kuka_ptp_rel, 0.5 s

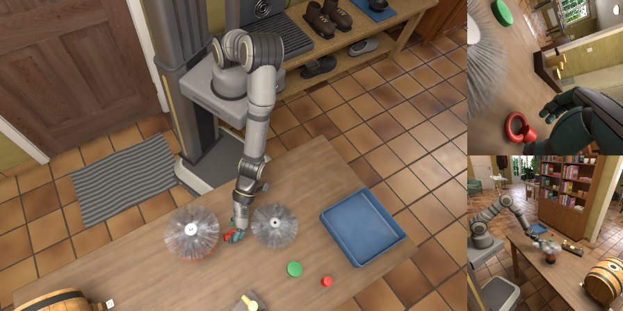R joints 30 45 -14 112 42 -28 -40, 368 -388 46, -19 -39 -90, 65 -73 18, 39, tips 13 14 104, 18 65 106, 3 66 105. Torso joints 529. Base. Camera 517 -578 956, -30 38 -87, 79 61 0

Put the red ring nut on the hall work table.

PTP_REL {A1 -0.48, A2 1.41, A3 -1.53, A4 -2.03, A5 -9.22, A6 5.01, A7 -7.03}
GRIP(39.6)
